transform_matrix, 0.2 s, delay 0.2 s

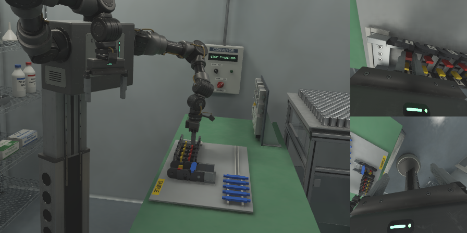R 391 -260 408, 0 0 -100, -33 -94 0, 110. L 284 477 46, 0 0 -100, 46 -89 0, 17. Base. Camera 1267 -1162 687, -54 80 -26, 82 57 6
right matrix: 0.943 -0.333 0.004 0.391 -0.333 -0.943 0.002 -0.260 0.003 -0.004 -1.000 0.408; gripper: 0.110
left matrix: 0.886 0.463 -0.002 0.284 0.463 -0.886 -0.002 0.477 -0.002 0.001 -1.000 0.046; gripper: 0.017
base: 0.000 0.000 0.000

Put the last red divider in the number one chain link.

right matrix: 0.943 -0.333 0.005 0.390 -0.333 -0.943 0.003 -0.260 0.004 -0.004 -1.000 0.408
left matrix: 0.886 0.464 -0.001 0.284 0.464 -0.886 -0.001 0.477 -0.001 0.001 -1.000 0.044; gripper: 0.000
